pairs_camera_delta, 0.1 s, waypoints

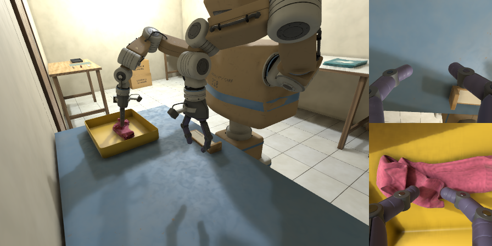R -301 -5 977, -17 87 47, 28 50 -82, 26, tips 0 -22 146, 0 21 146. L 36 64 620, 5 90 44, -62 -31 72, 46, tips 0 31 146, 0 -31 146. Base. Camera 450, -5 -90 -43

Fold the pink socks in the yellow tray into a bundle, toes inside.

R: position x=+2 y=+7 z=-19 rotation rx=-0.8 ry=-0.4 rz=-0.2 grip=+1 thumb thumb_x=+0 thumb_y=-1 thumb_z=+0 index index_x=+0 index_y=+0 index_z=+0 | L: position x=+0 y=-1 z=-1 rotation rx=-0.3 ry=-0.1 rz=+0.2 grip=-1 thumb thumb_x=+0 thumb_y=+0 thumb_z=+0 index index_x=+0 index_y=+0 index_z=+0 | base forward=+0 left=+0 turn_left=+0.0
